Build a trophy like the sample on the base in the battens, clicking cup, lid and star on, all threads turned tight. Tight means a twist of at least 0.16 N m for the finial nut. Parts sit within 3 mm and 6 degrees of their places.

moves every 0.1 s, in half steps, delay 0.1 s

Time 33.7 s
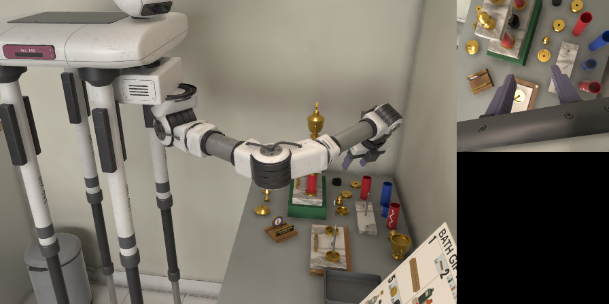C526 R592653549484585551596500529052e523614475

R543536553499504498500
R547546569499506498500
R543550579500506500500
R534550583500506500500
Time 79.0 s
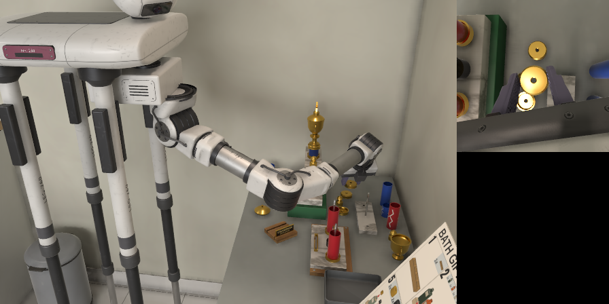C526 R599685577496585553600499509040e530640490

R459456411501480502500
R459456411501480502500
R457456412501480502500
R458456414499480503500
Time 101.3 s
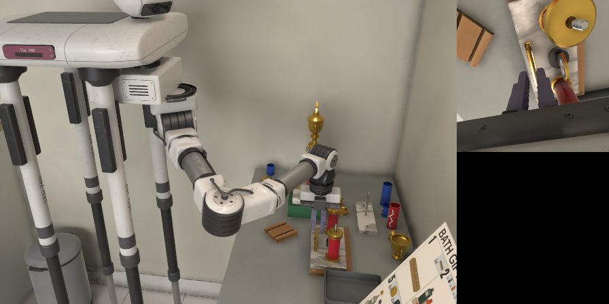C526 R561684518500600500598500482013e495630457

R541418534506488499500
R556438548508482499500
R569464557509478500500
R575486563512478502503
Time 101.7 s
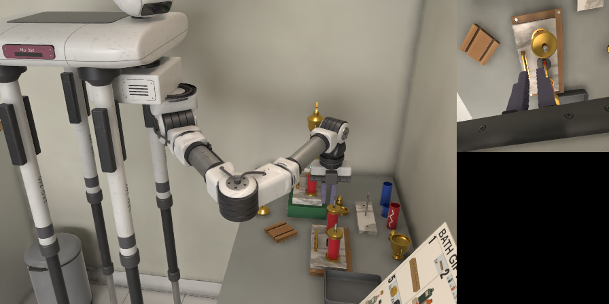C526 R571668526500600506600500494016e508624464

R579502566513476499500
R577514567513476499500
R577518567511476500500
R576520565512476502503
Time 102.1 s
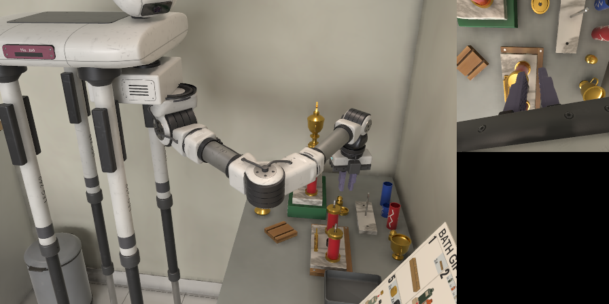C526 R588669541497599515599501511018e523625477

R576520565512476502500
R573520562511478500500
R562522554509480500500
R548526540507486501500
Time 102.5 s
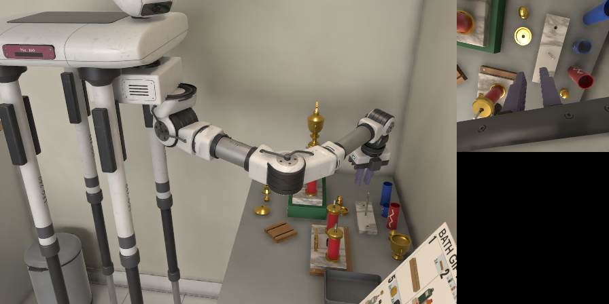C526 R604673555492597522596501529021e535625493

R527526521504492500500
R509522507
R502512499
hold
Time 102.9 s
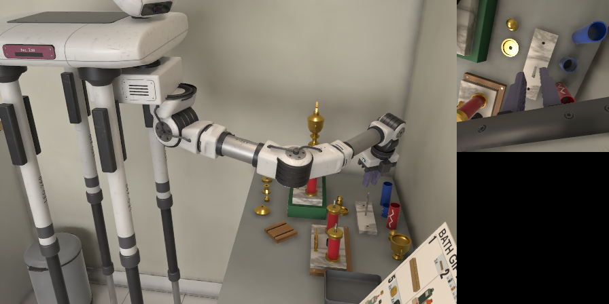C526 R609677559490597524594501534021e538627498

hold
hold
R498524496
R497548493501500497500
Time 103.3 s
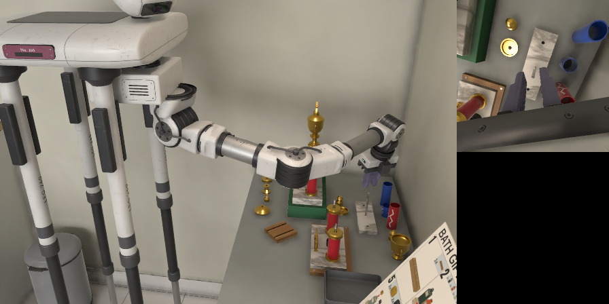C526 R609679559491597524594501534021e537628497

R498556494
R499554498500500500500e495532504
R500552500e495534509
R500550500e497526508
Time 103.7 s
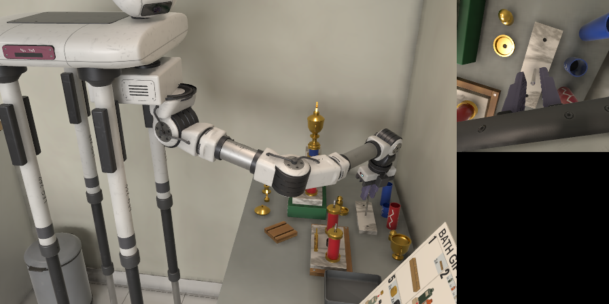C526 R609692558491597524594500534021e536635498

R500544500
R502534499
R500520500
hold
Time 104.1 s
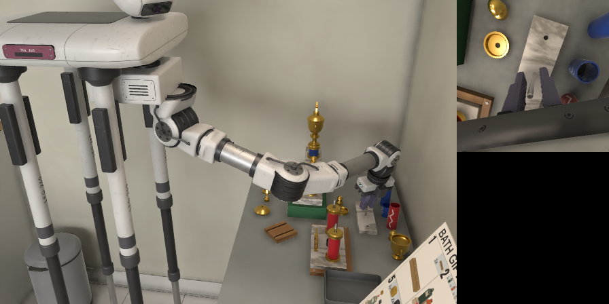C526 R609699558491597524594500534021e536638499

hold
R500498500500500500479
hold
hold
hold
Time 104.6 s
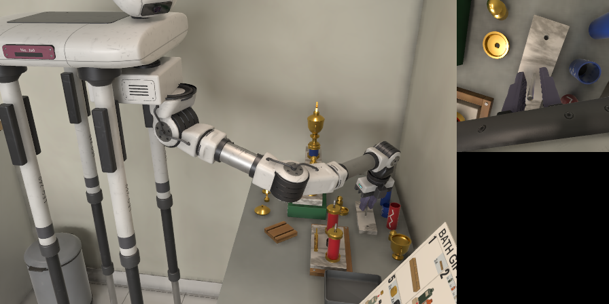C526 R609699558491597524594500534017e535638499

hold
hold
R500496500
R499478498
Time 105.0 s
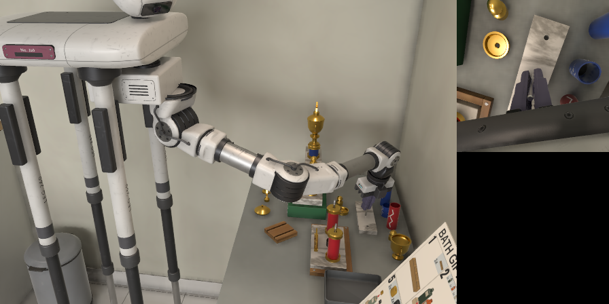C526 R609699558491597524594500534006e535638499

R497454493
R486434478
R475424458
R465428443
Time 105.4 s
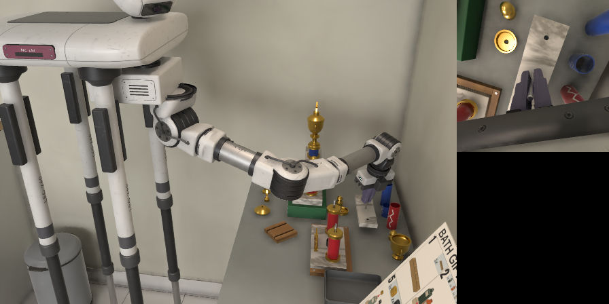C526 R606687553491597524594500534006e533633492

R458438433
R456444430
R456444430
R456444428
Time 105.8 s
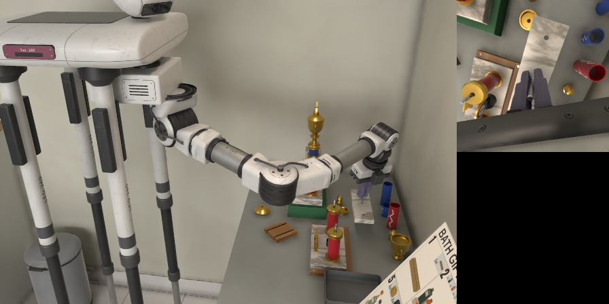C526 R597674539492597524594500534006e524628478

R454442429
R456442430500502500500e454488455
R456444430e450482454
R458452433e450464456
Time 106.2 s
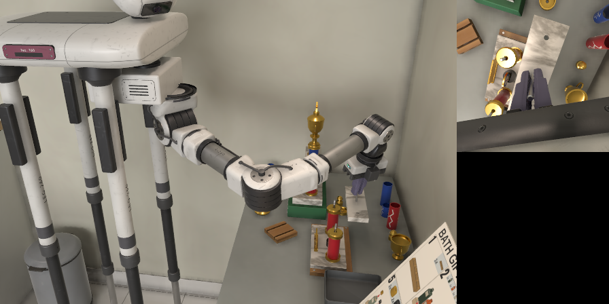C526 R588663525492597524594499533006e516626470

R461462441e455458463
R474486461e467476475
R489506481e482500488
R497508493
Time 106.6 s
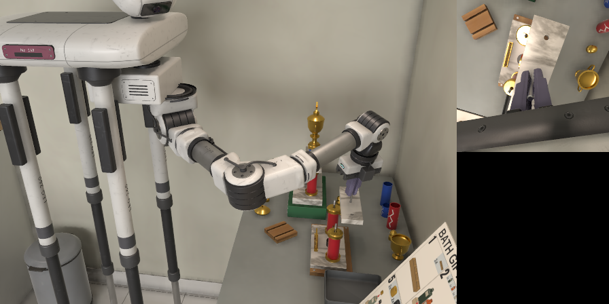C526 R581659514492597524594500533006e506620462

hold
hold
hold
R480498504
